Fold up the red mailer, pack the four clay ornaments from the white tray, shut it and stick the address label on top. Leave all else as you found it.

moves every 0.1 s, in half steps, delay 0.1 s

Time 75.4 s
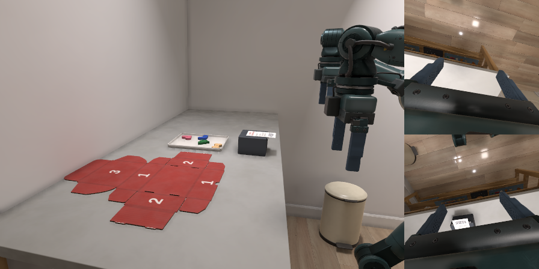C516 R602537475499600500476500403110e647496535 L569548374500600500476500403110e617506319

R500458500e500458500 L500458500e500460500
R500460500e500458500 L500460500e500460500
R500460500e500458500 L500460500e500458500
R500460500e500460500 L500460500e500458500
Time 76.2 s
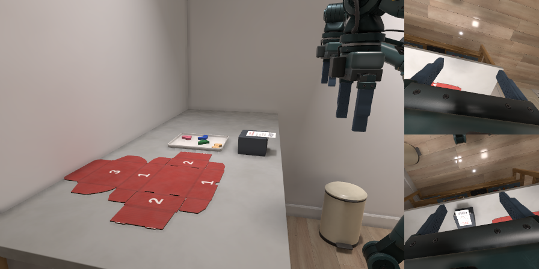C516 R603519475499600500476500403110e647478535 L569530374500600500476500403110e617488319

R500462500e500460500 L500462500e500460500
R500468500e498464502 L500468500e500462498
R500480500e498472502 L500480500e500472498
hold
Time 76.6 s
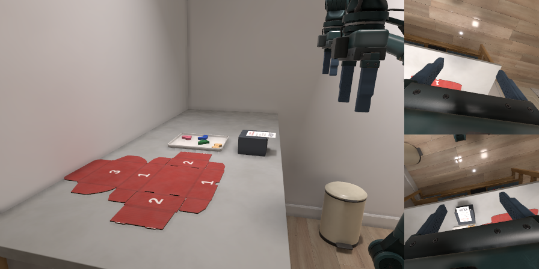C516 R602511475499600500476500403110e647469535 L569522374500600500476500403110e617479319

hold
hold
hold
L500498500
B501500500
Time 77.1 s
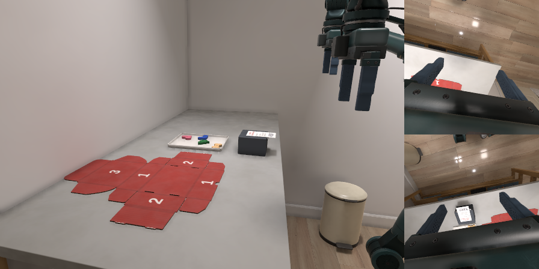C516 R603511475499600500476500403110e647468535 L569522374500600500476500403110e617478319

B505502500
B514506500
B524510499
B533513499
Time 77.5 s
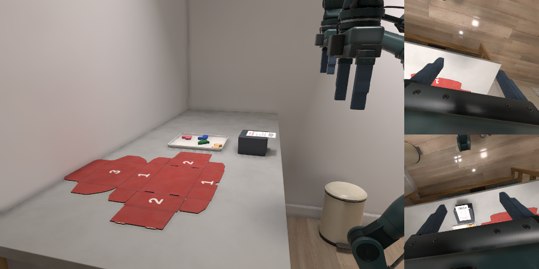C516 R599511474499600500476500403110e644468535 L565522374500600500476500403110e615478318

B541516499
B547518499
B553521498
B558523498
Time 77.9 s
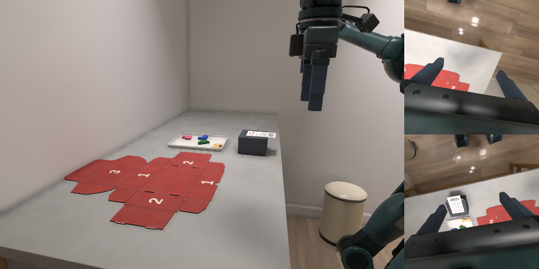C516 R582511472499600500476500403110e626468533 L548522372500600500476500403110e596478316

B560524498
B562524499
B562524499
B561524498
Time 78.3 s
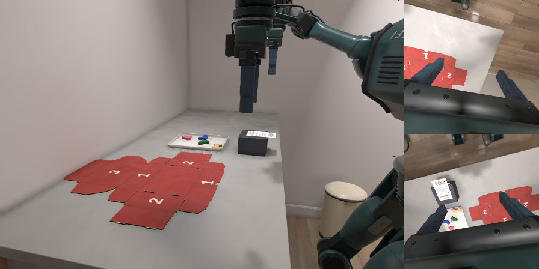C516 R550511469499600500475500403110e598468529 L516522368500600500476500403110e567478313

B558523498
B554521499
B549519499
B541517499
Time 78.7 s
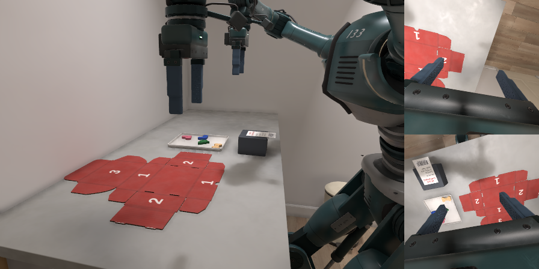C516 R523511466500600500475500403110e571468526 L488522366500600500475500403110e539478310

B534514499
B526510499
B517506499
B507503500
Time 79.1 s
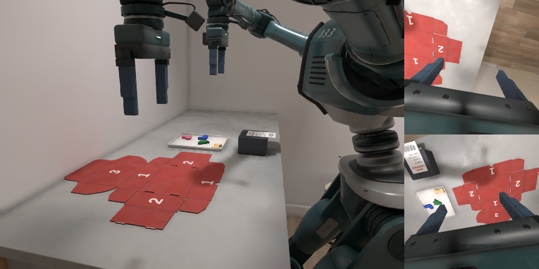C516 R508511464500600500474500403110e555468524 L473522364500600500475500403110e522478308

hold
hold
hold
hold
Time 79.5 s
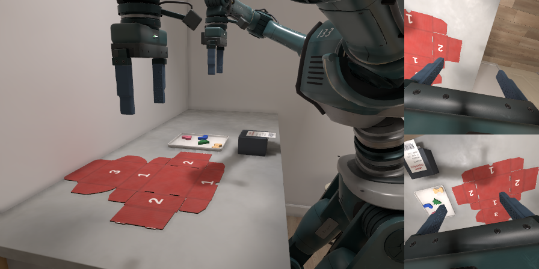C516 R508511464499600500474500403110e553468524 L473522364500600500475500403110e520478308

hold
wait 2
R500502498
R502504491496502499500
R506506480489504496500
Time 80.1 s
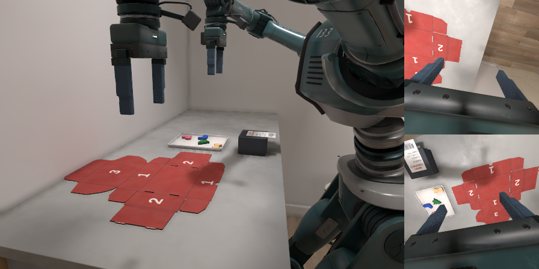C516 R508511464499600500474500403110e553468524 L473522364500600500475500403110e520478308

R508508470482508494500e498504500
R509510457477512491500e498502500
R512510446473516488500e496506499
R516510435468520485500e496510501
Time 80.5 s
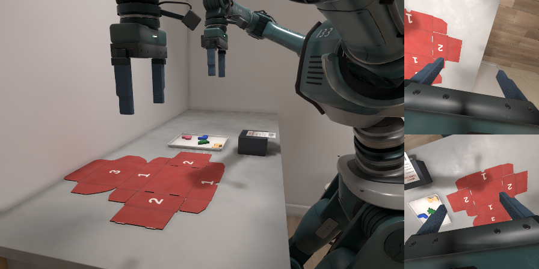C516 R509513457504599488468489406110e552469524 L473522364500600500475500403110e520478308

R518504426463524480500e494512501
R518498418457530475500e494514501
R518490414454536469500e495516503
R515480411453542463500e493522504
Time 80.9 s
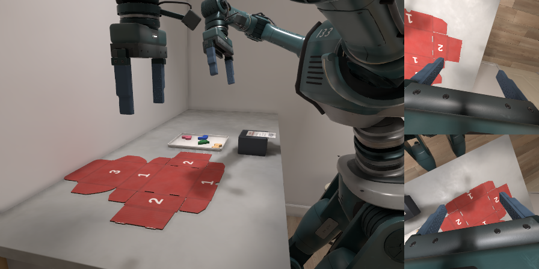C516 R512514444512592464452473416110e551471524 L473522364500600500475500403110e520478308

R507470412451546456500e492520502
R497460415449552448500e492520500
R482452422450558442500e495520503
R466450432452560433500e493524504
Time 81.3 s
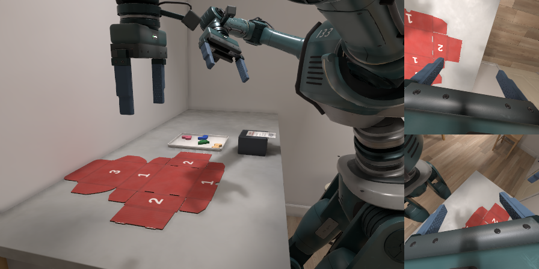C516 R514508422518563425416470455110e549475524 L473522364500600500475500403110e520478308

R449454446453564427500e493528504
R432462462455568420500e495528505
R418476480456568414500e495528503
R407494496458570411500e494524501
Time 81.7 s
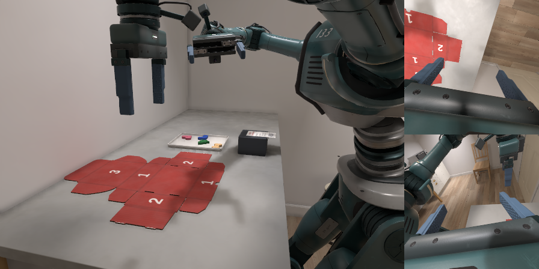C516 R506499411503531405400508499110e548480525 L473522364500600500475500403110e520478308

R401518514463570410500
R406540529467570409500
R417560541472568412500
R430580553479568415500
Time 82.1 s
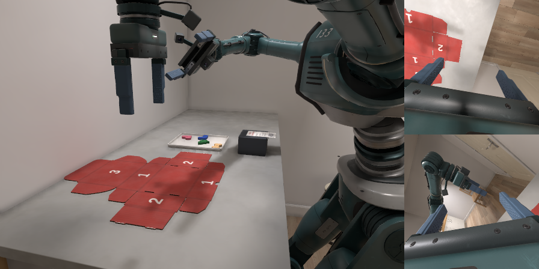C516 R483501412460512409447578534110e546485525 L473522364500600500475500403110e520478308

R448598561484568418500e498518502
R471610564490564420500e498518502
R495618569495562423500
R518620570500560426500
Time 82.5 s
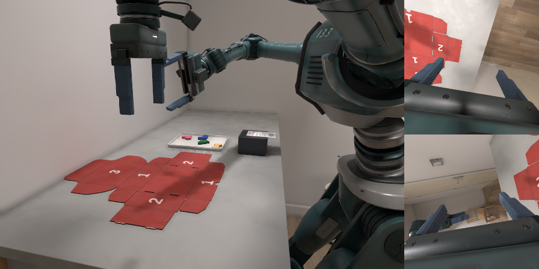C516 R471522425434536434522593530110e546489525 L473522364500600500475500403110e520478308

R538616567505556429500
R554608566510552434500e498508500
R567594561511546440500e498512498
R575584559514542442500e498510498
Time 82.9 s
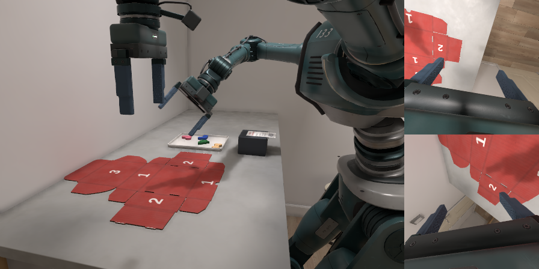C516 R479547440441572464574566509110e546491525 L473522364500600500475500403110e520478308

R577568552515536447500
R578554546516532453500
R573542541517526459500
R568530536517522465500
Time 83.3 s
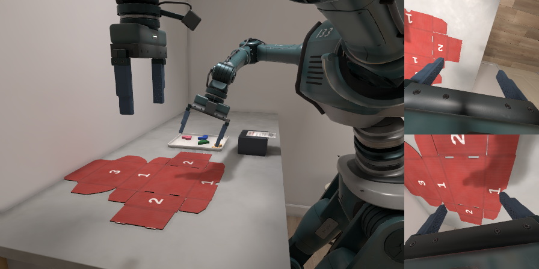C516 R494561451464592484593535491110e546492526 L473522364500600500475500403110e520478308

R558522530514518472500
R546514522509512477500e500508500
R534510515507508484500e500510500
R521506510506506490500
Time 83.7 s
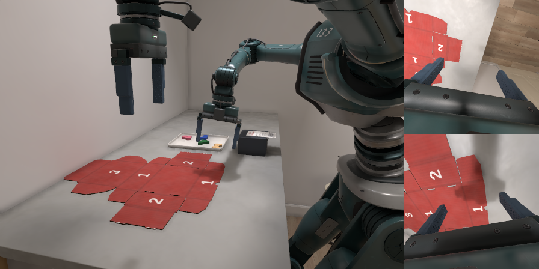C516 R508568458486599498597513478110e545493525 L473522364500600500475500403110e520478308

hold
hold
R500504498500500498460 L499504506500500500482
R496526482500500498460 L496522536
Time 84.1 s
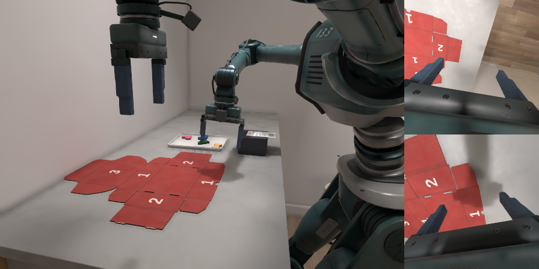C516 R512569460492600502597508475110e545493525 L473522364500600500475500403110e520478308

R491552467500500500460 L493542567
R491568467500500500460 L492552584500500502500
R494566475500500500461 L493552586
R497540486 L492552584
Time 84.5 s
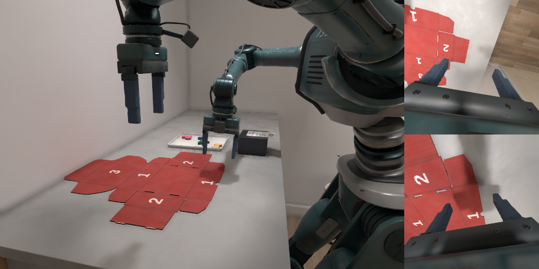C516 R510578455493600502597507475080e540499520 L471530376500600500475500403092e513478315

R499512494 L492552584e461502564
L492552584500500502500
L492550584
L492550584502500502500
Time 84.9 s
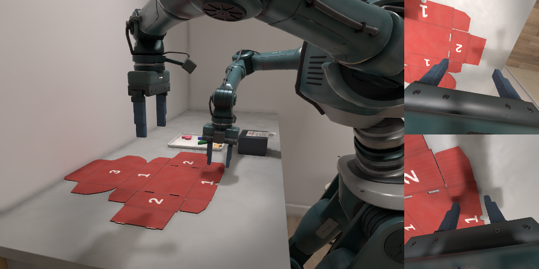C516 R510584453493600502597507475050e539503518 L470540392499600500475500403092e504479329

L492552584
L492552584e476520575
L493554579501500504500e480520576
L494560573e485530571
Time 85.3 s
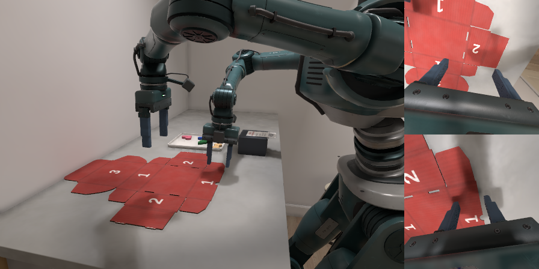C516 R510583453493600502597507475050e539503518 L467553413499600500475500403092e498484346

L494568565e489538568
L493578553e493544559
L496586544e496550554
L497590540e499554549
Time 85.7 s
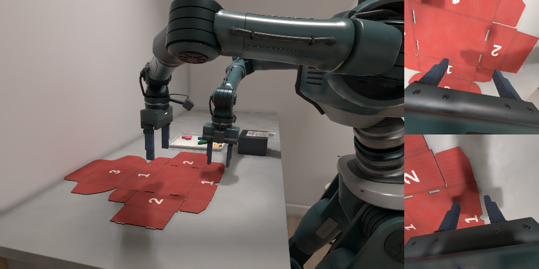C516 R510583453493600502597507475050e539503518 L466568428497600500475500403092e495492361

L498584535
L499550521
L499514506502500502500
R500500500 L500500500
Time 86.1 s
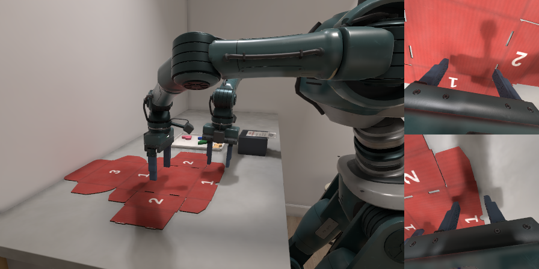C516 R510584453493600502597507475050e539503518 L465584435497600500475499403092e495502371

hold
R500504502 L500504500
R501522504 L500524500
R501538506 L500544502
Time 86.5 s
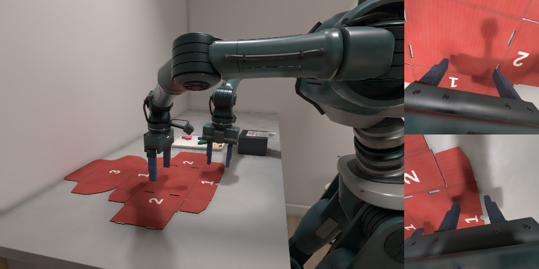C516 R510584453493600502597507475050e539503518 L465584435497600501475500403092e495503371

R499534504 L502544502
R500524502 L504532499
R500516500e497504495 L503526497
R500516500 L505534497
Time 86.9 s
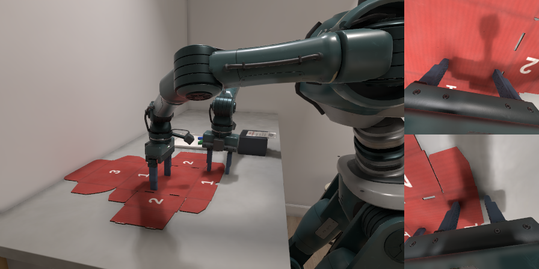C516 R510590454493600502597507475050e539507518 L466592435496600501475500403092e496507372

L507538496
hold
hold
R482506504
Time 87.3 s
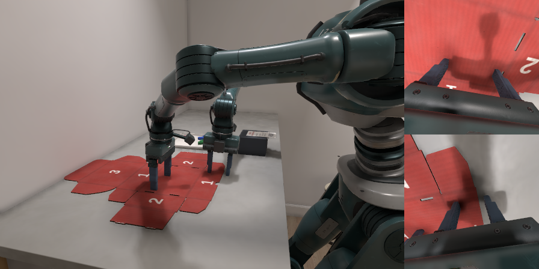C516 R510591454493600502597508475050e539507517 L466592435495600501475500403092e496508372

R469504507
R467502507498500502500
R480502504
R484498504
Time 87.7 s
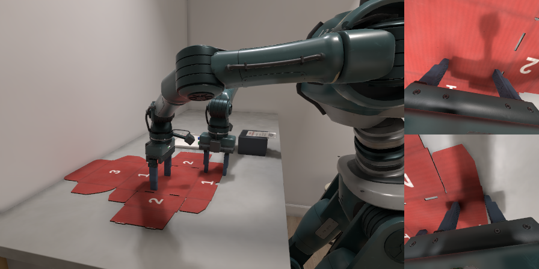C516 R508591454495600502597506476052e539507517 L466592435495600501475500403092e496508372

R484494504
R484488504500500502500
R484484504500500500500
R482482504
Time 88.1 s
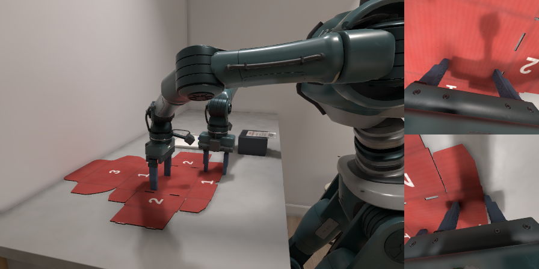C516 R508590454495600502597505476052e539507517 L465592435495600501475500403092e496508372

R480480504500502500500
R480478504498502500500
R479478505498500500500
R476478503498500498500
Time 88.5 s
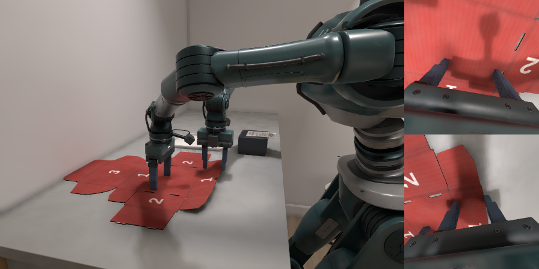C516 R507587455498600501597503475052e539505517 L465592435495600501476500403092e496508372

R484482502499500496500 L507538496
R484482504499500496500
R488484503500500498500
R506482499503500512500
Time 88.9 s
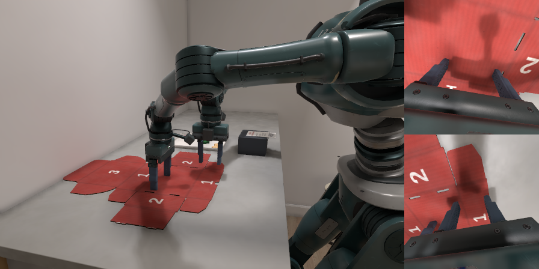C516 R503582455499600500597501476050e539503517 L465592435496600501476500403092e496508372

R529486493508500527500e506474509
R539520491510500535500
R539550489507500533500
R523540491504500520500
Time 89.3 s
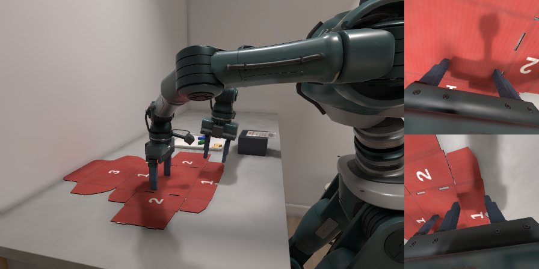C516 R508581454482598505595519476050e539500519 L465592435495600501476500403092e496508373

R503514497
hold
hold
hold
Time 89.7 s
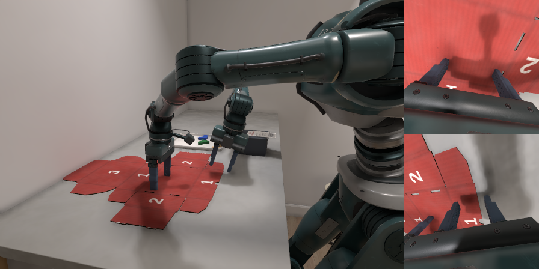C516 R511586453473596507593528477050e539504517 L465592435496600501476500403092e496508373

hold
hold
R494502501
hold
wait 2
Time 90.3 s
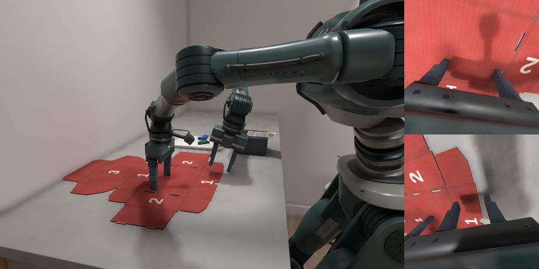C516 R511586453473596507593527477050e539504517 L465592435496600501476500403092e496508373

R497504503497500486500
R495506505492498475500
R493508504492498473500
R493512504495498477500
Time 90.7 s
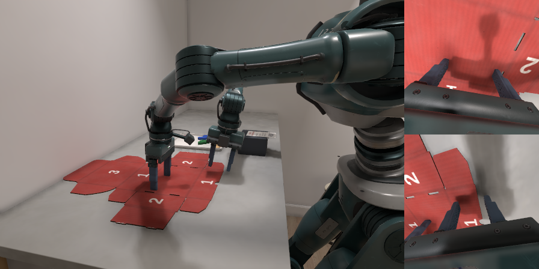C516 R511587454485599504596516476050e539503518 L465592435496600501476500403092e496508373

R490520502
R488526503499500496500
R492526502
R497520503
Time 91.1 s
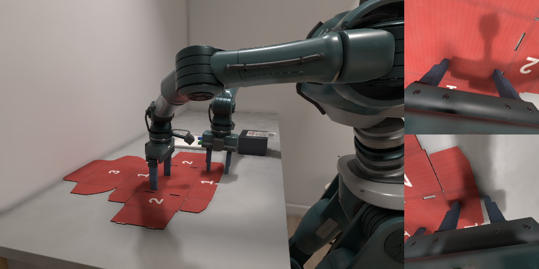C516 R509591454493600502597507477050e539505517 L465592435496600501476500403092e496508373

hold
R498510502
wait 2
R483508506
R471504509
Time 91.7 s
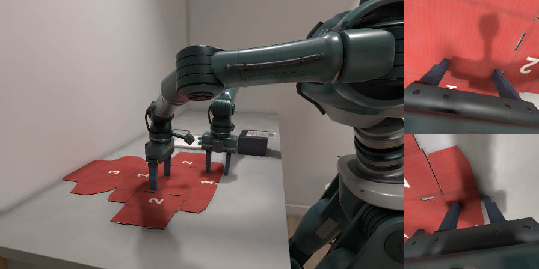C516 R509591454493600502597507477050e539506517 L465592435495600501476500403092e496508373

R467504509
R480504504e497496497
R480500504e498490498
R480496504
